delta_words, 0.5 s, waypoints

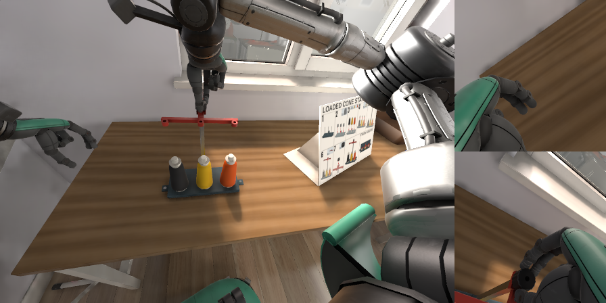R -49 182 360, -1 100 1, 3 -1 100, 23, tips 15 27 125, 24 65 126, 6 64 125, -10 43 57, -22 42 52. L -376 331 297, 22 98 -1, -3 0 -100, 58, tips 15 -10 125, 24 -83 126, 6 -83 126, -10 -40 66, -22 -40 59. Base. Head -28 34. Camera 475, 6 69 72, 100 -9 0

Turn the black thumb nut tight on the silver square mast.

R up 1 ccw 5 open 2t500499500i500501500m500501500r500499500l500499500 L right 0 open 1t500501500i500500500m500500500r500500500l500500500 B500500500
